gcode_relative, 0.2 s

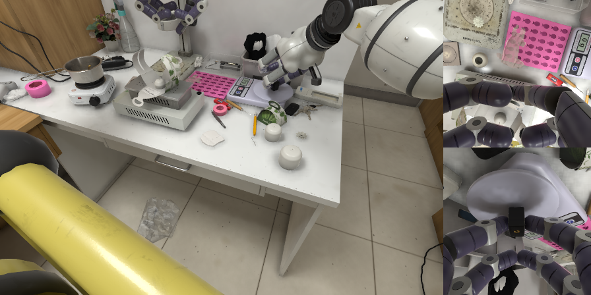R 914 299 841, 32 56 -76, -87 50 0, 19, tips 29 -22 234, 29 22 233, -29 11 230, -29 -11 230. L 759 580 999, 11 1 -99, 38 -93 3, 0, tips 0 0 235, 29 -18 173, -29 -18 173, -29 18 173. Camera 153 43 1258, 60 37 -71, 53 -85 0

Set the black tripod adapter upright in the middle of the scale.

T1 G91 G1 X0.4 Y-0.3 Z-3.0 A0.0 B0.0 C0.0 S3.8
